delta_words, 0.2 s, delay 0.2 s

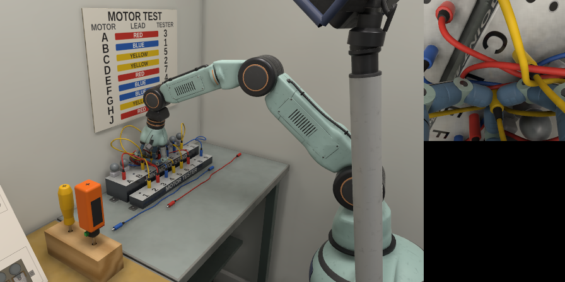R -198 516 1073, -15 98 13, -84 -20 51, 7, tips 0 -11 132, 10 6 132, -11 5 131. Base. Camera 587, 1 37 93, 100 -3 0

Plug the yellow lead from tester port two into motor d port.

R up 1 tipaway 0 open 17t500490501i508504500m493505501 B500500500
